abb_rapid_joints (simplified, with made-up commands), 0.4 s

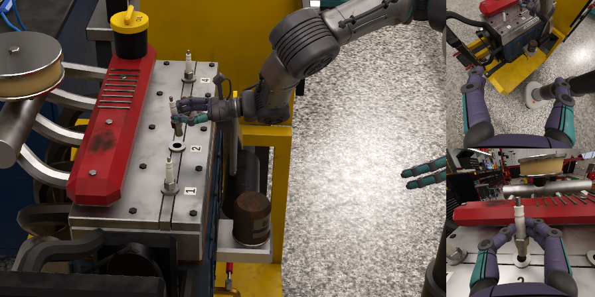R joints 86 7 -32 104 26 83 127, 325 -451 74, 75 -65 -12, -65 -76 0, 8, tips 0 -10 96, 8 9 97, -8 9 97. L joints 140 35 31 108 7 -42 -1, 327 62 253, -2 -76 -65, -100 2 1, 83, tips 0 50 96, 8 -49 97, -8 -49 97. Torso joints 556. Camera 1011 414 789, -55 -60 -58, -74 67 1
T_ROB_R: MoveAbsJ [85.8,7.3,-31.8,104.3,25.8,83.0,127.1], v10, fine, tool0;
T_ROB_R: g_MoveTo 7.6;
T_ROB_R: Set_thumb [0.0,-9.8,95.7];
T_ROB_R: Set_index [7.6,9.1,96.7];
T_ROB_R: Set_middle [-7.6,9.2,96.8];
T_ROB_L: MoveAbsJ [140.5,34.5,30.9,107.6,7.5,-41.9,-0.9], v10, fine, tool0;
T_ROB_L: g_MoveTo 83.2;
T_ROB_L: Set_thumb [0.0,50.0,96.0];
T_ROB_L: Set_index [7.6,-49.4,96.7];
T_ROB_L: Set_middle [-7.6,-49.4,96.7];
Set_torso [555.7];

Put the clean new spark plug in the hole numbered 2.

T_ROB_R: MoveAbsJ [81.0,7.8,-29.3,99.3,33.6,90.6,124.4], v50, fine, tool0;
T_ROB_R: g_MoveTo 0.0;
T_ROB_R: Set_thumb [0.0,6.5,86.4];
T_ROB_R: Set_index [7.6,-3.9,90.9];
T_ROB_R: Set_middle [-7.6,-3.8,90.9];
